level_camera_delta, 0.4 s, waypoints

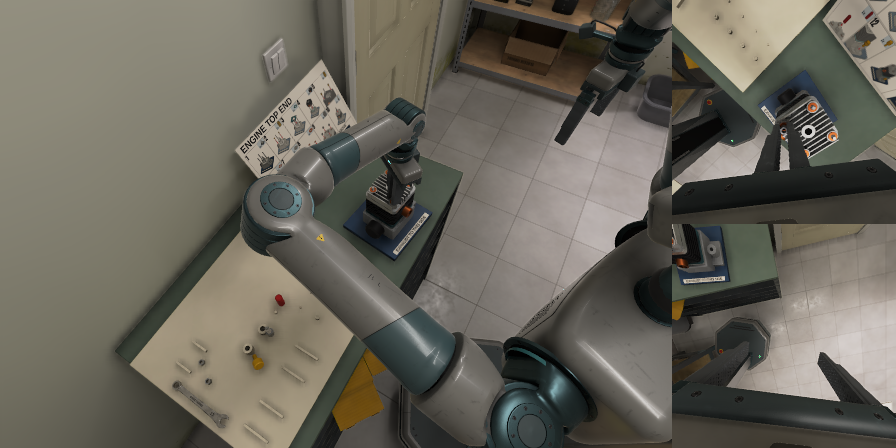R 525 661 648, 0 100 0, 79 0 62, 128. L 97 792 552, 0 100 0, -39 0 92, 12. Base. Camera 988, -6 86 52, 100 6 0

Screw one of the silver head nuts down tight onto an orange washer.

L500504499500504500488 B500500500
